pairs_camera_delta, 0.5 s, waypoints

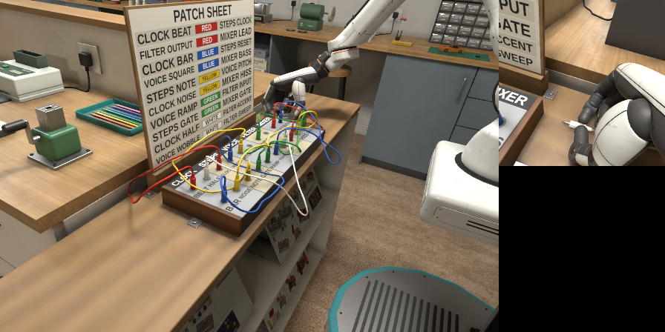R 91 -148 1080, -27 95 15, -87 -30 40, 0, tips 25 53 154, 26 78 156, 9 61 100, -14 57 90, -30 56 81. Base. Camera 421, 6 -86 -51

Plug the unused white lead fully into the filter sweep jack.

position x=+5 y=-21 z=-6 rotation rx=+0.4 ry=-0.5 rz=+0.1 thumb thumb_x=-1 thumb_y=+2 thumb_z=-1 index index_x=+0 index_y=-2 index_z=-1 middle middle_x=+0 middle_y=+1 middle_z=-4 ring ring_x=-1 ring_y=+2 ring_z=-5 little little_x=+0 little_y=+2 little_z=-4 | base forward=+0 left=+0 turn_left=+0.0
